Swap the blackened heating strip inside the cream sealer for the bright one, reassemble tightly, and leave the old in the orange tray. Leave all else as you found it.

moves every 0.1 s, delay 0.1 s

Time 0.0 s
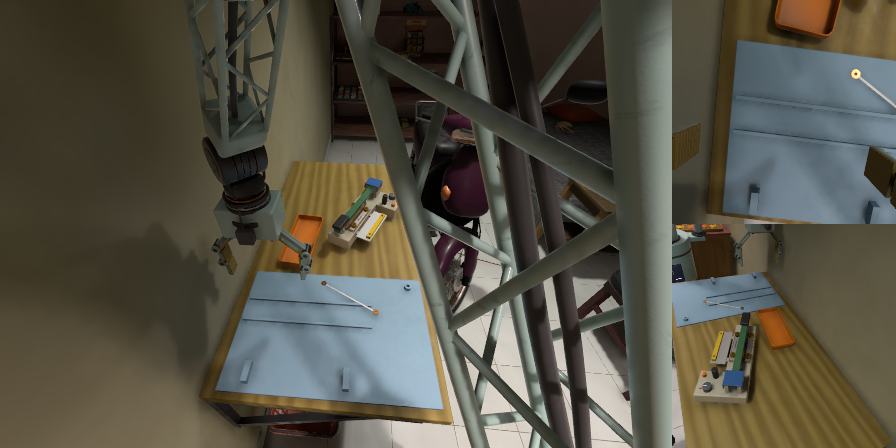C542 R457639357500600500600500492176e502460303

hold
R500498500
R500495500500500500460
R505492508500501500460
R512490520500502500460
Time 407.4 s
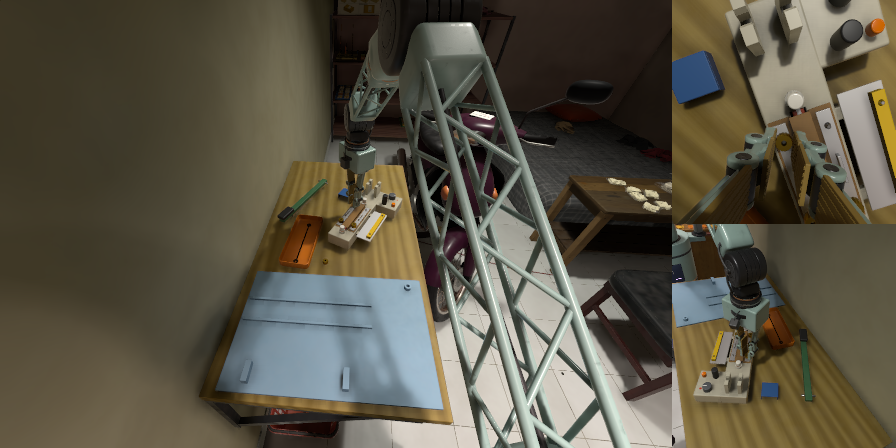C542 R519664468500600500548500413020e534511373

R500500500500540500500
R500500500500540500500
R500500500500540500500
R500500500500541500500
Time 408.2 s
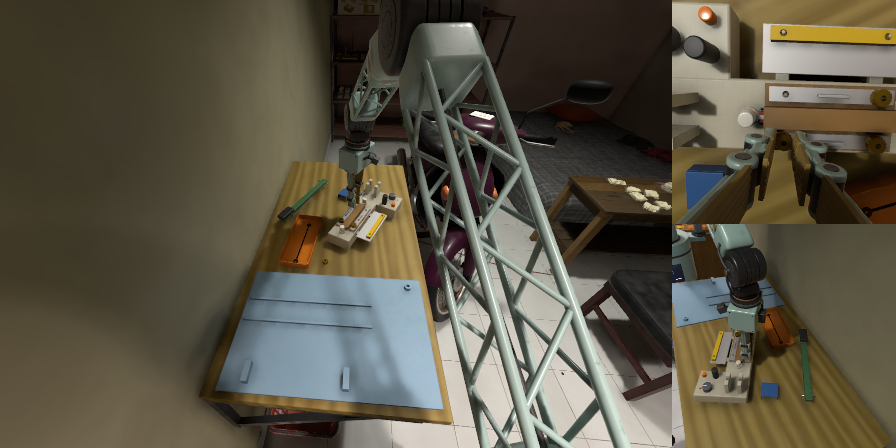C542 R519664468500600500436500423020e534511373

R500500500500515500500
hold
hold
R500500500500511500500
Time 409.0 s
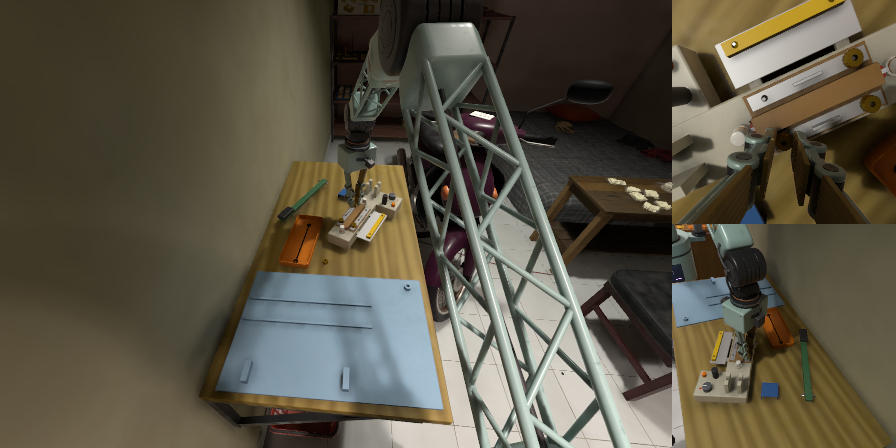C542 R519664468500600500412500453019e534511373

hold
R500500500500501500510
R500500500500501500508
hold
hold
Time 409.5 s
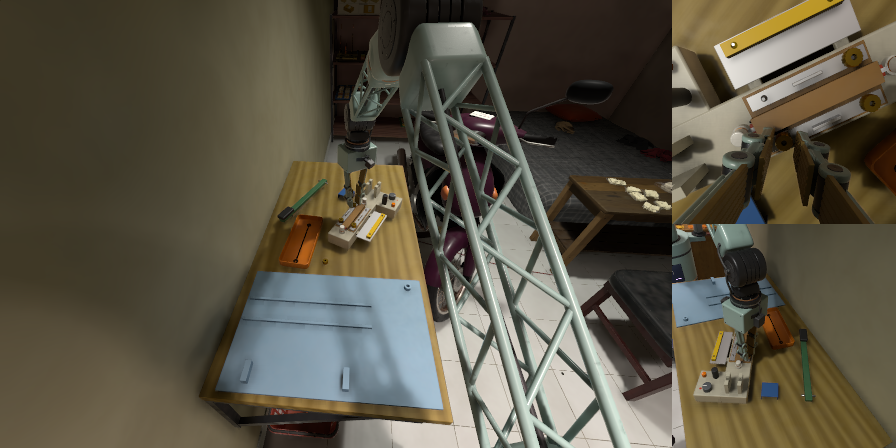C542 R519664468500600500411500454030e534511373

hold
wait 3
R500497500
R500492498500497500503
R497486492500485500500
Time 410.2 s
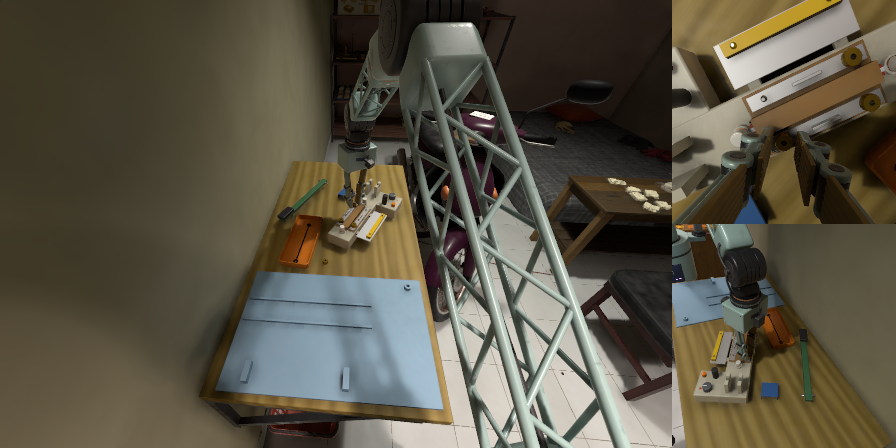C542 R519664468500600500411500454027e534511373

R493482484500473500500
R487483473500466500500
R483487463500462500500
R481492458499460500500
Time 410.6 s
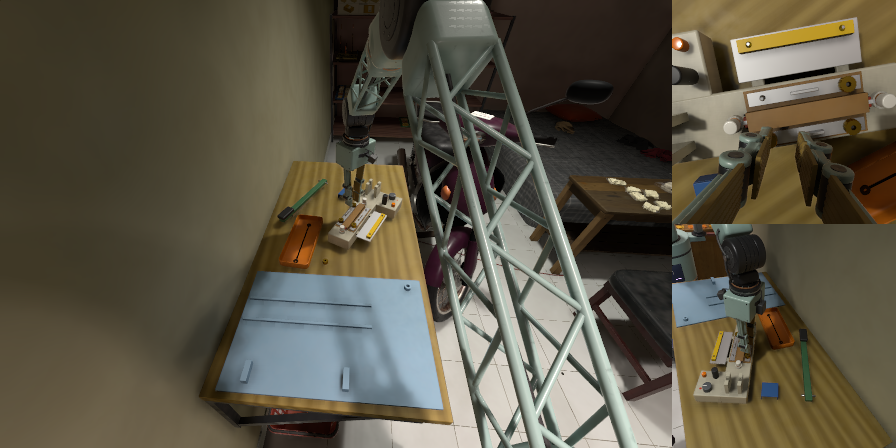C542 R516657461500600501432500427030e532503367

R481494457499459500500
R480498457499458500500
R480500457498457499500
R481502457498456499500
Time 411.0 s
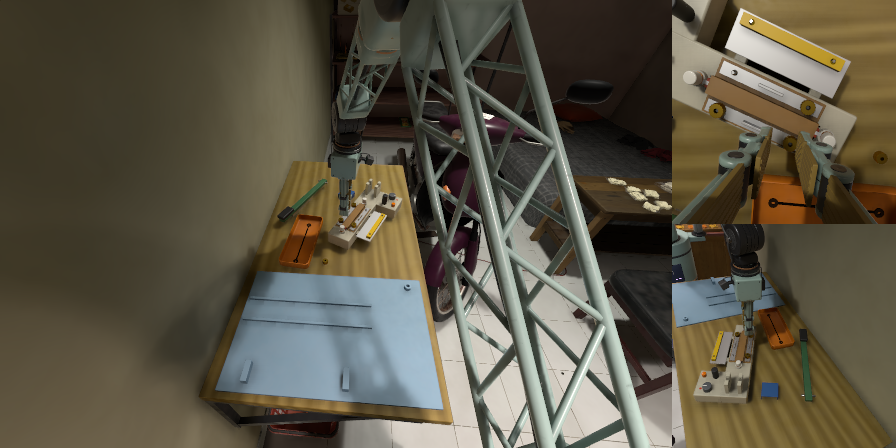C542 R508655443500600502486502401030e528491356

R480505457498455500500
R481506457498456500500
R481510459498456500500
R482514460498457500500
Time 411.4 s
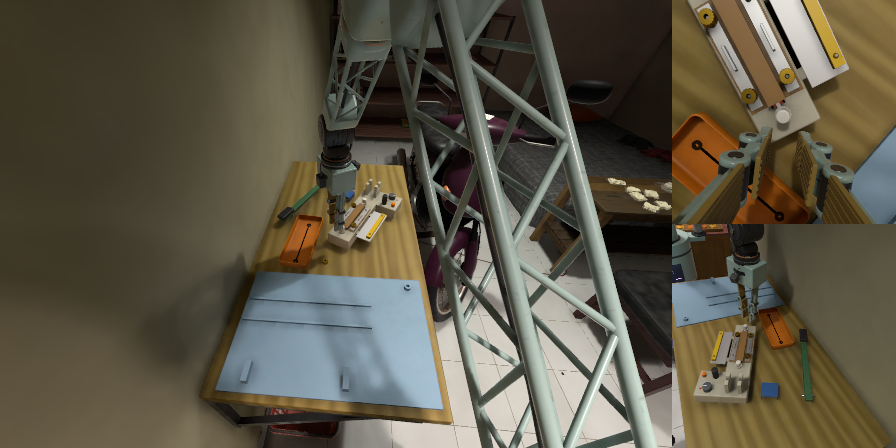C542 R500657425500600502550501414030e522484348

R483518461498459500500
R485523468498460500500
R489525476498462500500
R495522487498464500500
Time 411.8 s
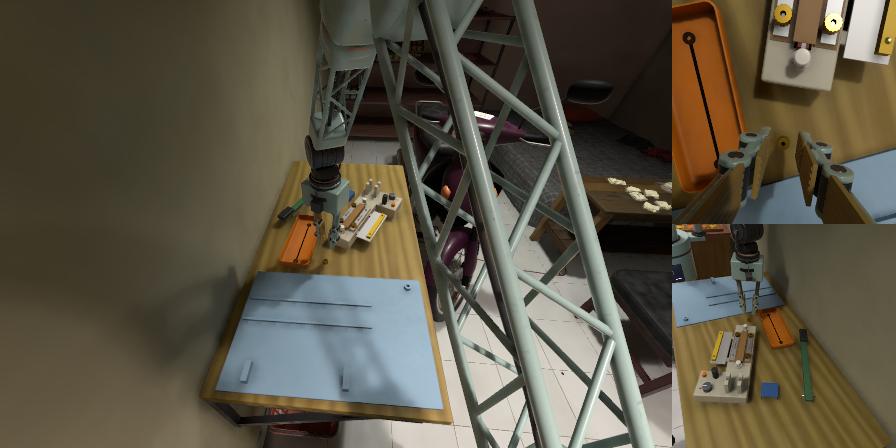C542 R492664409500600501591500460030e516483344

R498515495499469500500
R500506499499481501500
hold
hold
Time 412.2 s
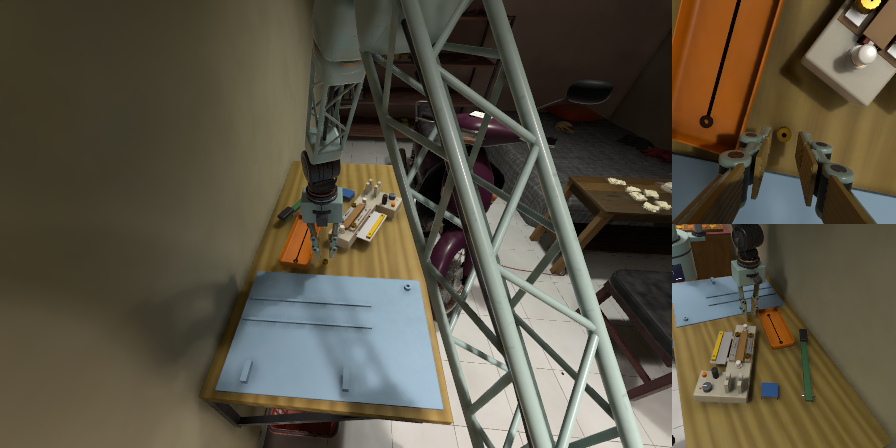C542 R491671405500600500600500502030e513486347

R500500500500500500500
hold
hold
R500507500
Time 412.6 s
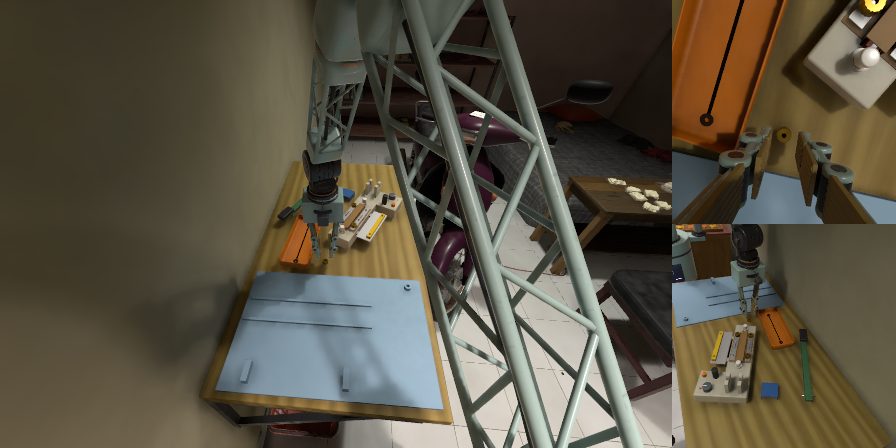C542 R491671405500600500600500503030e513486347

R500515500
R500520500
R500518500
R500512500
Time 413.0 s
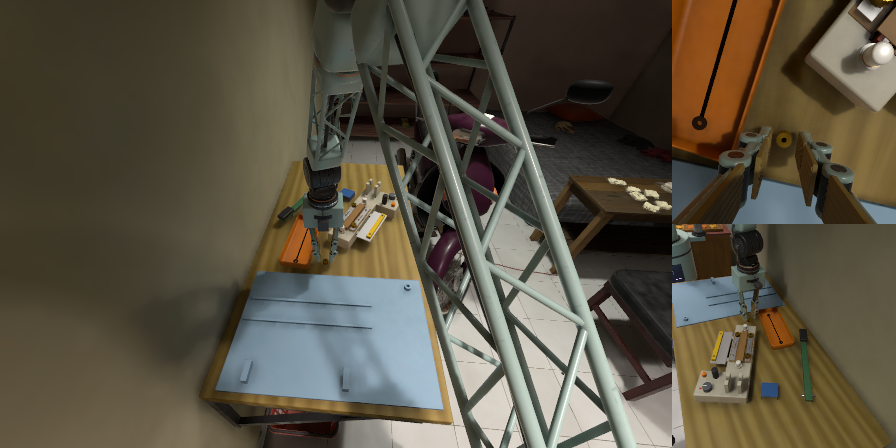C542 R491677405500600500600500503030e512490350

R500508500
R500504500
R500502500500500500470
hold
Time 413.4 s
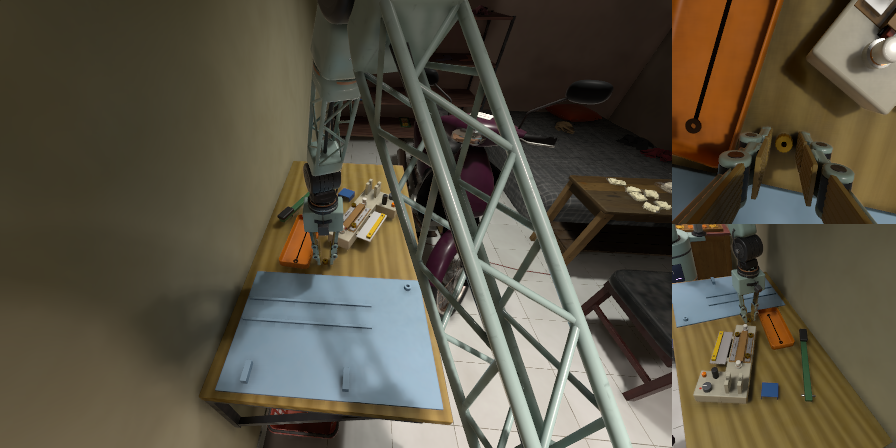C542 R491680405500600500600500503030e511492352

hold
hold
hold
hold
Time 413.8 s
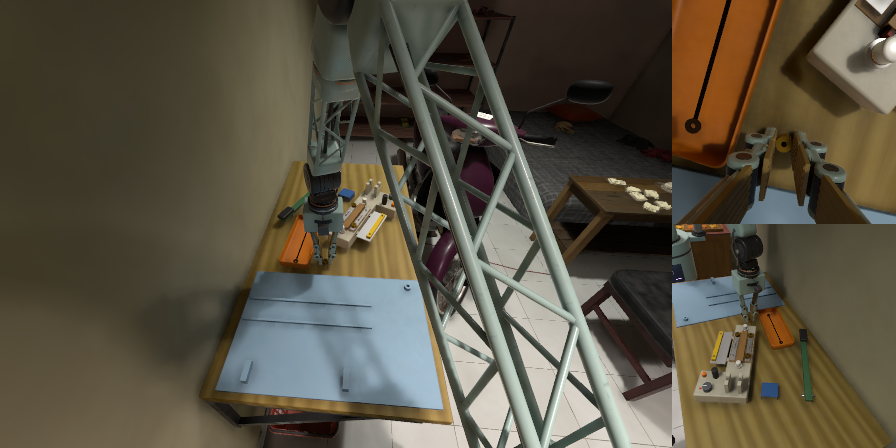C542 R491680405500600500600500503019e511492352

hold
R500496500
R500491500500497500500
R501480502500485500500
R504471506500473500500
R510464513500467500500
